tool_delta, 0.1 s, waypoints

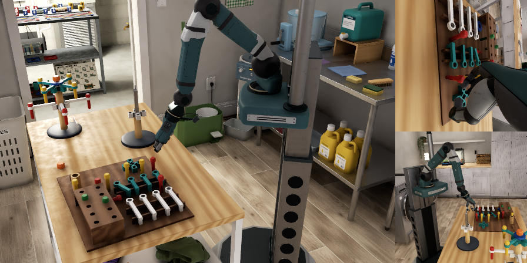R -148 861 1534, -23 87 44, -51 28 -82, 14, tips 17 26 106, 17 67 107, 6 44 75. Base. Camera 978, 0 46 89, 100 0 0

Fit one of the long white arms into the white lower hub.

R525524487499485464499t500500500m499500499 B500500500
